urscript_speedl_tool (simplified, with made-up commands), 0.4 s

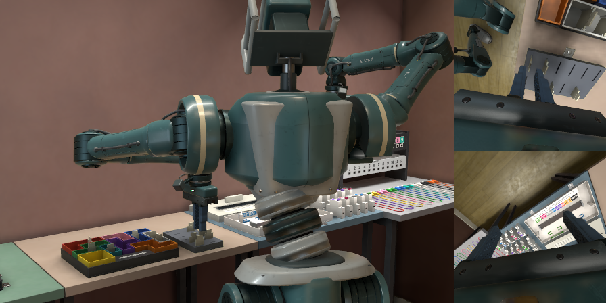R 335 200 1690, 0 100 0, -97 0 -24, 110. L -77 442 1514, -1 100 0, -60 -1 80, 16. Base. Camera 516, 0 15 99, 100 0 0

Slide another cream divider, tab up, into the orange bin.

right: speedl(in_tool([0.000, 0.000, 0.000, 0.00, 0.00, 0.00]), a=5)
right: rq_move(0)
left: speedl(in_tool([-0.001, -0.001, 0.010, 0.00, 0.00, 0.00]), a=5)
left: rq_move(217)
set_base([0.000, 0.000, 0.000])
